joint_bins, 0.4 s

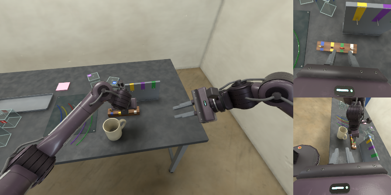R joints 0 71 4 128 -60 18 -149, 415 -165 254, 24 77 -60, 93 0 37, 22. L joints 44 16 -48 84 -69 -67 -67, 589 35 96, 50 -1 -87, -3 -100 0, 38. Torso joints 780. Base. Camera 134 -12 670, 66 -9 -74, -13 -99 0

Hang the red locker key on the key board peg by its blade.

128 128 128 128 128 128 128 51 135 132 107 112 166 144 107 88 128 128 128 128
